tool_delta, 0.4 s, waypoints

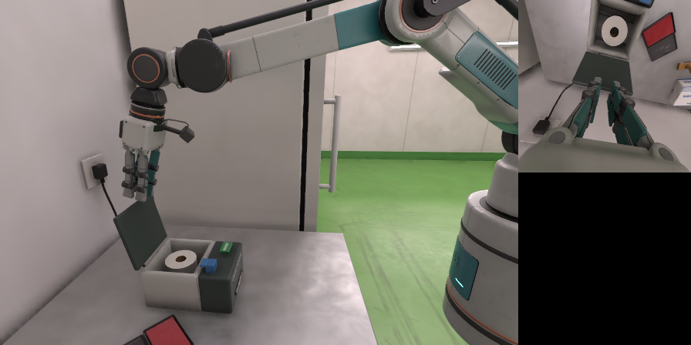R -266 216 558, -26 96 3, -13 0 -99, 20. Camera 479, -1 32 95, 100 2 0

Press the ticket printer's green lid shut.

R455500532500491500500
